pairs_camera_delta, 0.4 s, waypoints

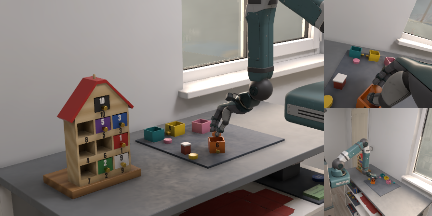R 184 79 1833, -42 88 21, -25 -34 91, 22, tips 15 28 124, 21 63 124, 4 68 126. Base. Camera 638, -3 -97 -26

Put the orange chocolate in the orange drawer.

position x=+0 y=+9 z=+1 rotation rx=-0.1 ry=-0.2 rz=+0.1 grip=-15 thumb thumb_x=-1 thumb_y=+3 thumb_z=-1 index index_x=+0 index_y=+0 index_z=+0 middle middle_x=+0 middle_y=-4 middle_z=-1 | base forward=+0 left=+0 turn_left=+0.0
